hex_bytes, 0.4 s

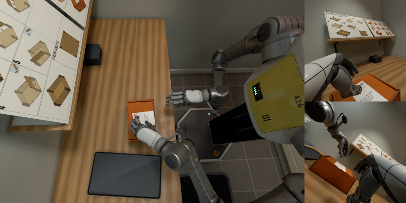R 137 709 244, -69 72 -4, -72 -69 -6, 75, tips 11 5 134, 25 96 135, 6 97 135, -11 97 132. L -31 663 142, -22 76 61, 90 41 -18, 35, tips 14 -25 134, 25 -76 135, 6 -76 135, -11 -77 131. Base. Camera 814, 3 94 34, 100 -3 0

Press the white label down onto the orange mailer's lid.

80080080080080080046D8008008008008008008008008008008008007878EE60B8008008009177F78408017F87C58018017C68018007DA801800800800
